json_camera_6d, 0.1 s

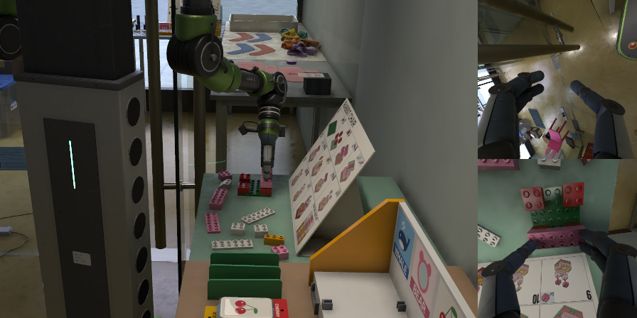R 81 29 1569, -2 92 38, 7 -38 92, 67, tips 0 -41 145, 12 43 146, -12 43 146. L -384 -177 1706, 23 61 75, -41 77 -50, 41, tips 0 29 145, 12 -28 147, -12 -28 147. Base. Camera 1436, 2 -93 -37
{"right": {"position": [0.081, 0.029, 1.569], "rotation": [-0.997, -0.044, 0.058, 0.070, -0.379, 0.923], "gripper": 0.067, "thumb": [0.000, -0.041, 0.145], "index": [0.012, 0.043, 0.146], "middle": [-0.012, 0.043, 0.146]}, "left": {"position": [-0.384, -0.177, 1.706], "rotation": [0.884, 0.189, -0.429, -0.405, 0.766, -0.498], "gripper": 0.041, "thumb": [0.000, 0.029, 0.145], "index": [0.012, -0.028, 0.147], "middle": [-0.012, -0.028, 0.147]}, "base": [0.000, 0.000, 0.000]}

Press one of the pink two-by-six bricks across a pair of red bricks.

{"right": {"position": [0.078, 0.046, 1.574], "rotation": [-0.997, -0.045, 0.057, 0.070, -0.379, 0.923], "gripper": 0.052, "thumb": [0.000, -0.019, 0.141], "index": [0.012, 0.025, 0.144], "middle": [-0.012, 0.025, 0.144]}, "left": {"position": [-0.384, -0.177, 1.706], "rotation": [0.884, 0.190, -0.428, -0.406, 0.766, -0.498], "gripper": 0.041, "thumb": [0.000, 0.029, 0.146], "index": [0.012, -0.029, 0.146], "middle": [-0.012, -0.029, 0.146]}, "base": [0.000, 0.000, -0.001]}
